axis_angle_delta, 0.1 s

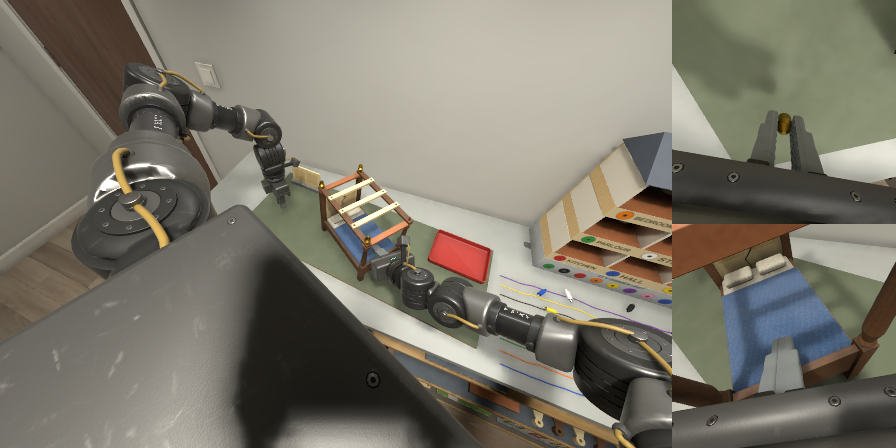R 452 240 901, 35 78 -52, 91 -41 -1, 0. L 361 608 892, -2 0 -100, -21 -98 0, 15. Base. Head 46 53. Camera 98 52 1535, 42 43 -80, 72 -69 0

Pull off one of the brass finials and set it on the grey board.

right position: 0.0 -0.2 -1.7; rotation: -0.94 0.33 0.07 2.4; gripper: 0.0
left position: 0.0 2.6 -4.6; rotation: 0.06 -0.99 -0.13 0.4; gripper: 0.0
base: 0.0 0.0 0.0
